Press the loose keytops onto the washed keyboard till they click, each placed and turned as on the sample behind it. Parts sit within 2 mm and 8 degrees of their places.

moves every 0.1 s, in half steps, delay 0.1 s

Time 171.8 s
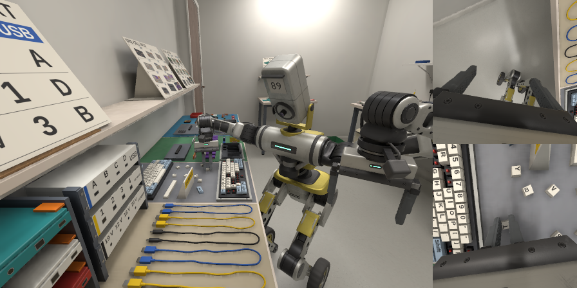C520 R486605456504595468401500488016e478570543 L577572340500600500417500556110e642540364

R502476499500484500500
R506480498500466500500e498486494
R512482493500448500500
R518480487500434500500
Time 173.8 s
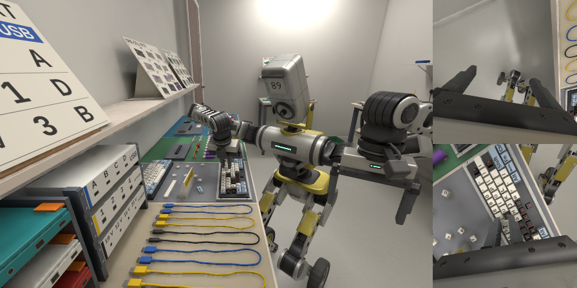C520 R507592435508594532597500476016e476545484 L577572340500600500417500556110e642540364

R504514492499476498500e501506486
R500512497499492498500
R500508500
hold
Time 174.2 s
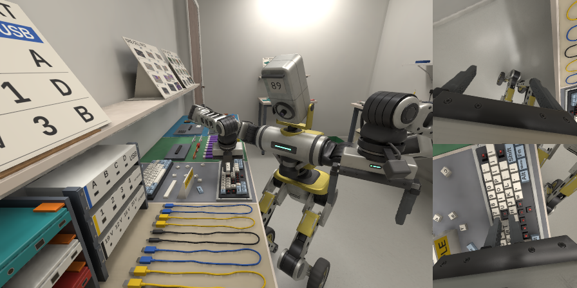C520 R508596433501595533600500497016e476546480 L577572340500600500417500556110e642540364

hold
hold
R500508503
R500516503
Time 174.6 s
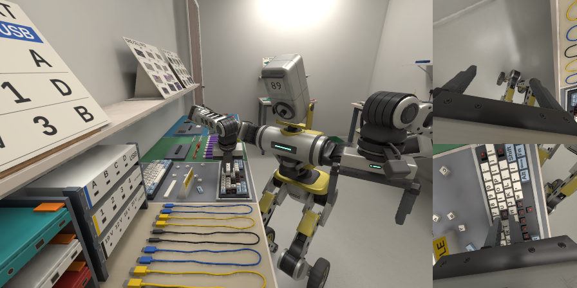C520 R508596433501595532600500497016e476546480 L577572340500600500417500556110e642540364

R501516502
R500512500
R500508500
R500504500500500500506
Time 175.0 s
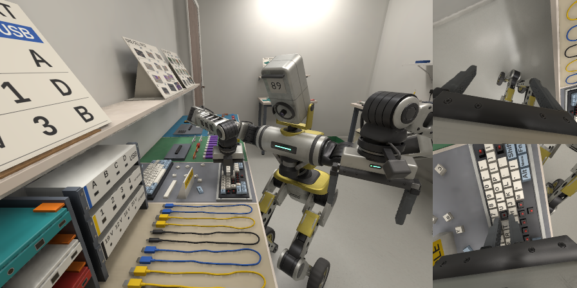C520 R509599433501595532600500497016e476548480 L577572340500600500417500556110e642540364

R500500500
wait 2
R500498500
R500490500
R500484500
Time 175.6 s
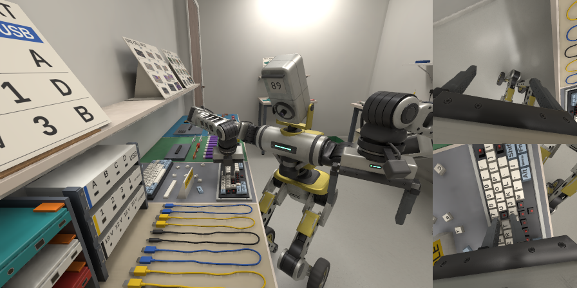C520 R509599434501595532600500497022e475548480 L577572340500600500417500556110e642540364

R500488500
hold
hold
R500500500500500500478
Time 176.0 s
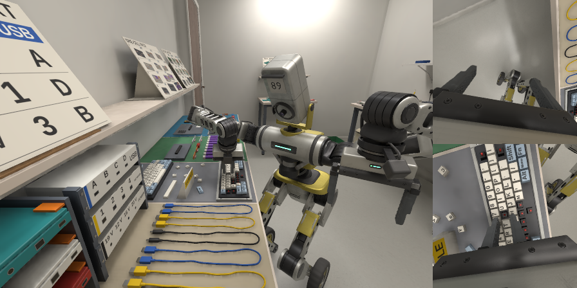C520 R509597434501595532600500497022e476547480 L577572340500600500417500556110e642540364

hold
hold
hold
R500502500
R500510500
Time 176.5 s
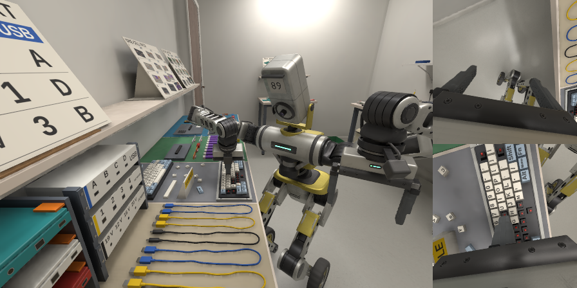C520 R509597434501595532600500497000e476547480 L577572340500600500417500556110e642540364

R500520500
R498524501
R498522501
R498522501
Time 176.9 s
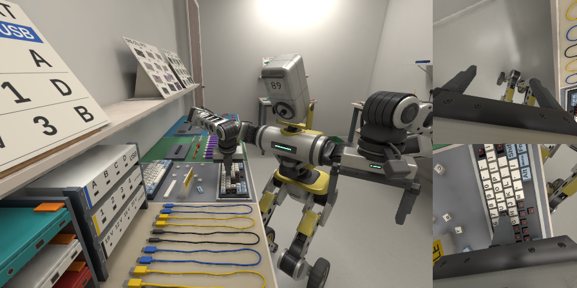C520 R509599434501595532600500497000e475549480 L577572340500600500417500556110e642540364

hold
hold
R500502503e504492502
R500482503500504500526
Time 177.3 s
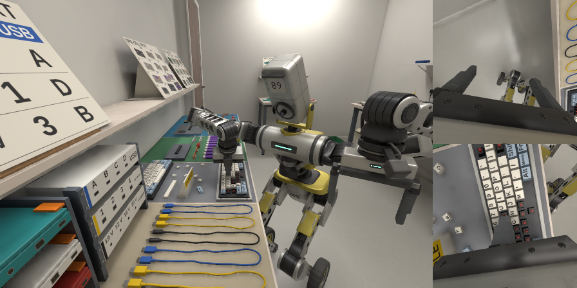C520 R509599433501595532600500497000e475549480 L577572341500600500417500556110e642540363

R498470501496520501500
R496470495490538503500
R491480492485556504500
R484486487481570505500e496486545
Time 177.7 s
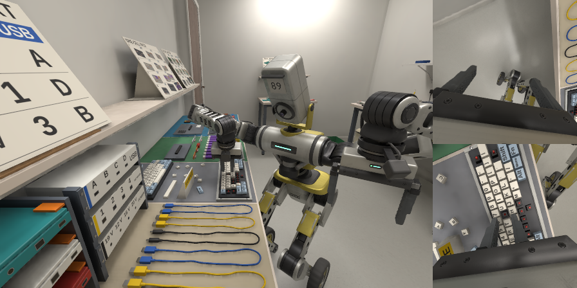C520 R508594433506596526597501476026e475545486 L577572340500600500417500556110e642540364

R477494482478580511500e499484545
R471500477480588517500e502484540
R459506472481592521500e506484529
R446508467482594525500e510480515
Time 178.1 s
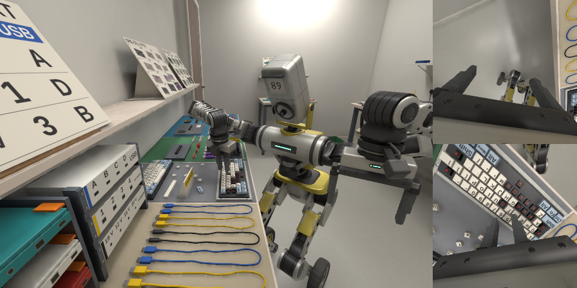C520 R502593429506600506564501423026e476542494 L577572340500600500417500556110e642540364

R442510471489596530500e514474498
R445510478493596532500e522470482
R452510483498594533500e527468464
R459510485504594533500e534470443
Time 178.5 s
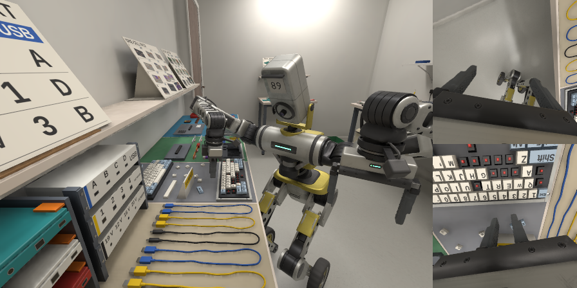C520 R491595423488599500505501400026e479537493 L577572340500600500417500556110e642540364

R467512486509594529500e536478428
R471512487513592525500e537490422
R477512488515586521500e531504422
R481512487516578516500e526514429
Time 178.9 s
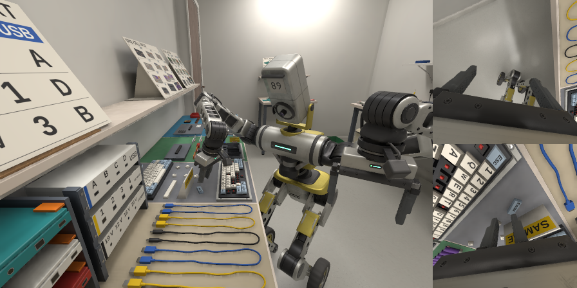C520 R482598420473593526432501427026e488533474 L577572340500600500417500556110e642540364

R484510490513562510500
R489508493511546507500
R495508497505526503500
R499508498
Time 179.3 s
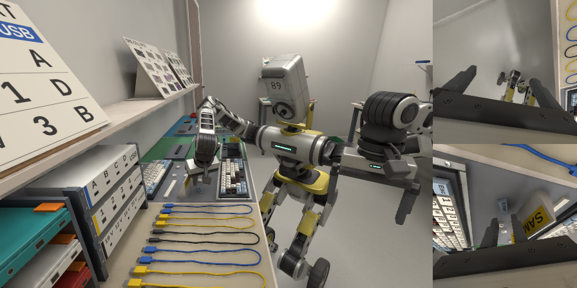C520 R480600418481588544408500460026e490537465 L577572340500600500417500556110e642540364

hold
hold
hold
R502512499
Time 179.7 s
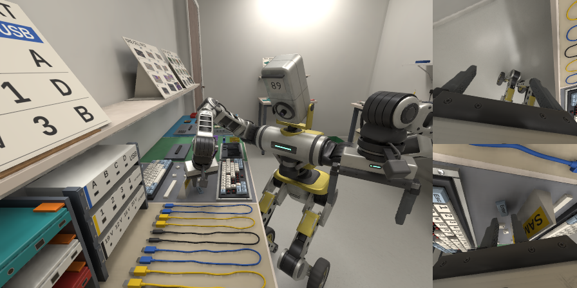C520 R479601418483588545407500463026e490538464 L577572340500600500417500556110e642540364

R500522497
R499520498
R500514500
R500508500
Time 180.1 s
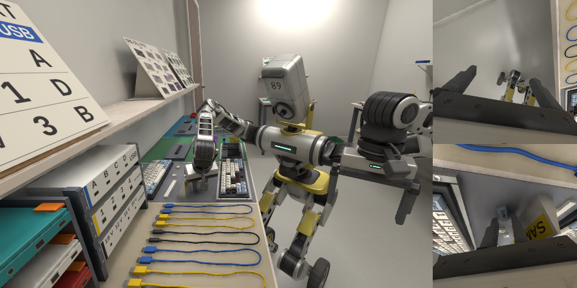C520 R480604418482588545407500463026e490539463 L577572340500600500417500556110e642540364

R500502500500500500489
R500500500
hold
hold
hold
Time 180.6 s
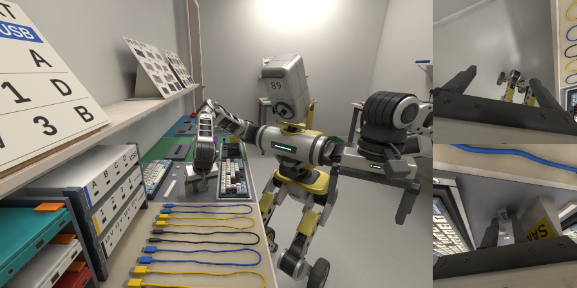C520 R480605418482588545407500463023e490539463 L577572340500600500417500556110e642540364

R500500500500500500497
R500498500
R500488500
R503474503
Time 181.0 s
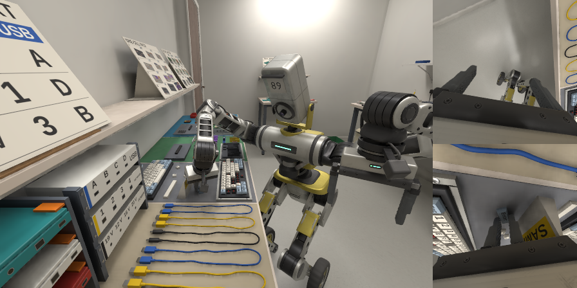C520 R480605418482588545407500463017e490539463 L577572340500600500417500556110e642540364

R515464521500504500500
R529458544500510500500
R544462565500516500500e502458558
R554470580500518500500e501456570
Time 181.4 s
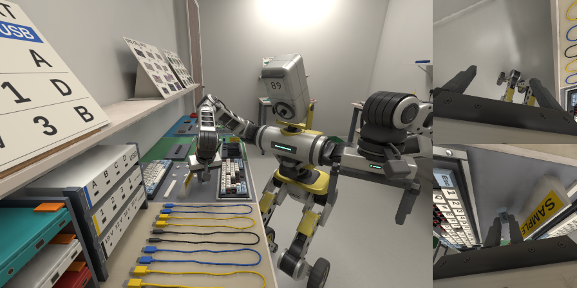C520 R484597424485588545405500468017e490535468 L577572340500600500417500556110e642540364

R561476592500520500500e498462579
R565480600502522499500e499466584
R567488603502524499500e502472584
R568494600502524499500e505478584
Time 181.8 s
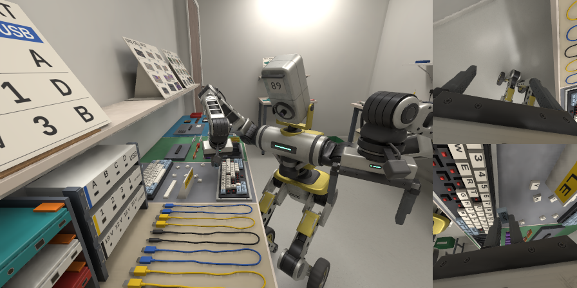C520 R498592445491588547401500483017e490526486 L577572340500600501417500556110e642540364

R564500595502522499500e501490580
R558506585502520499500e486510571
R548512570502518499500e478522555
R535514554502514499500e475528539
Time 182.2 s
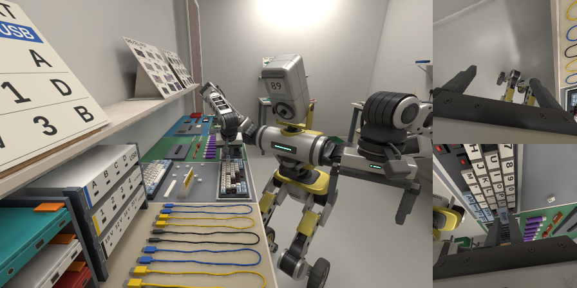C520 R511592465499588548400500499017e490524503 L577572340500600501417500556110e642540364

R520514530e480520519
R508514509500502500500
hold
hold
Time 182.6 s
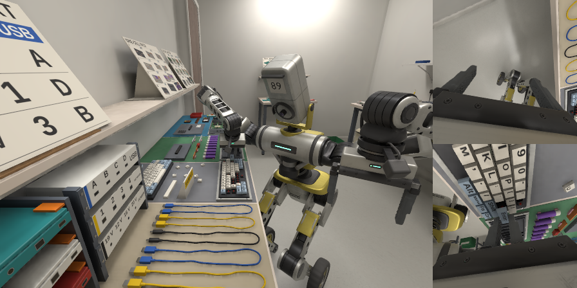C520 R515595471501588548400499503017e486528508 L577572340500600500417500556110e642540364

hold
R499508498
R500516500
R500518500
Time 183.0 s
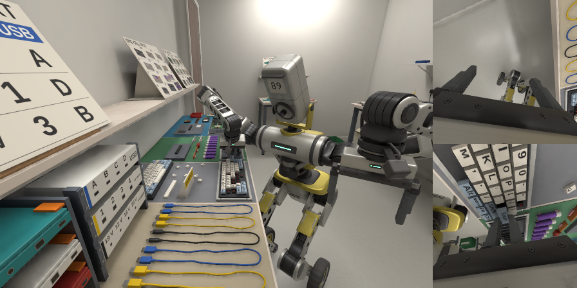C520 R515596470501588548400500503017e486528508 L577572340500600500417500556110e642540364

R500512500
R500506500
R500502500500500500506
hold
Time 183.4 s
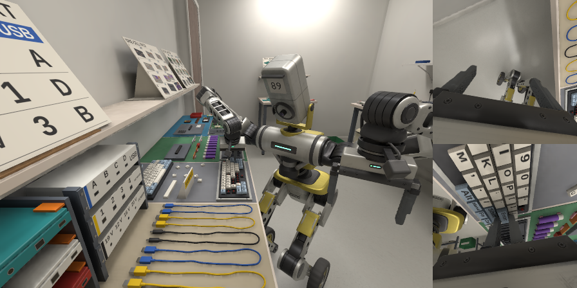C520 R515599470501588548400500503021e485529507 L577572340500600500417500556110e642540364

R500498500
R500490500
R500484500
R500488500
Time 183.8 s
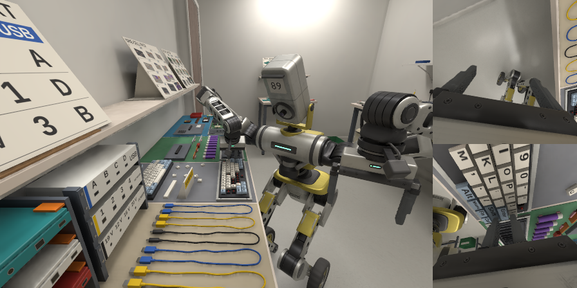C520 R515597470501588548400500503023e485529507 L577572340500600500417500556110e642540364

hold
hold
R500500500500500500478
hold
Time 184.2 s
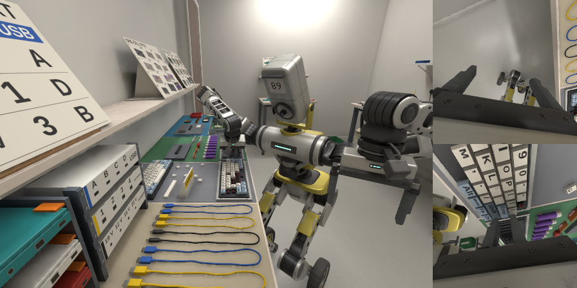C520 R515596470501588548400500503001e485528507 L577572340500600500417500556110e642540364

hold
hold
R500502500
R500510500
R500520500
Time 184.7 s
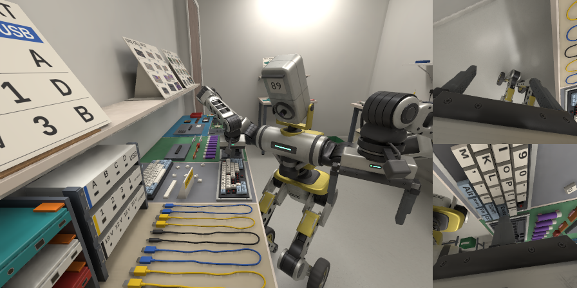C520 R515597470501588548400500503000e485528507 L577572340500600500417500556110e642540364

R500524500
R500520500
R498518501
hold
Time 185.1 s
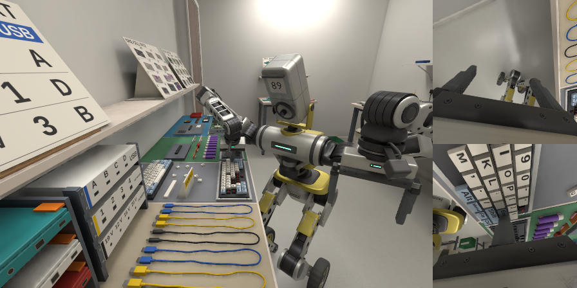C520 R515599470501588548400499503000e484529506 L577572341500600500417500556110e642540364

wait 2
R498500501
R498482501496496498526
R496470498490482498500e508492525
R488470492483466498500
